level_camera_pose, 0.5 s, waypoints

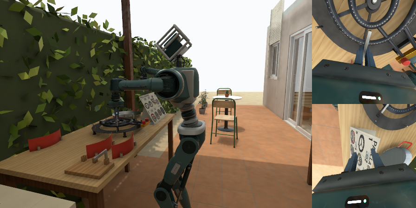R -113 165 1761, 0 100 -1, -100 0 -5, 41. L -316 320 1435, 0 100 -1, 98 0 20, 7. Base. Camera 471, 0 16 99, 100 3 0
R472541690500600499400500495041 L421580609500600499598500520007 B500500500

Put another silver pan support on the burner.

L421582608501600499598500519000
